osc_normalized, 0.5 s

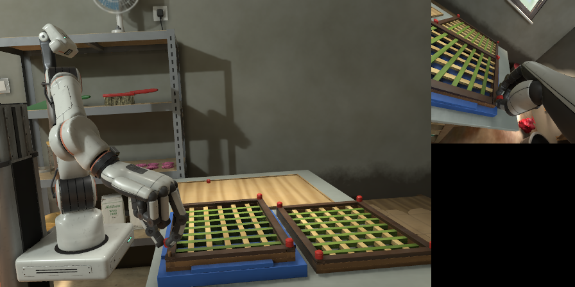R 429 -364 866, 18 -2 -98, 97 -15 18, 7, tips 22 52 177, 34 81 178, 9 80 177, -14 61 79, -31 60 72. Base. Camera 593 -1077 1171, -6 99 -14, 100 5 -6

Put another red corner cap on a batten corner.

[0.003, 0.011, -0.003, 0.000, 0.000, 0.000, 1.00, 0.000, 0.000, 0.000, 0.000, 0.000, 0.000, 0.000, 0.000, 0.000, 0.000, 0.000, 0.000, 0.000, 0.000, 0.000, 0.000, 0.000, 0.000]
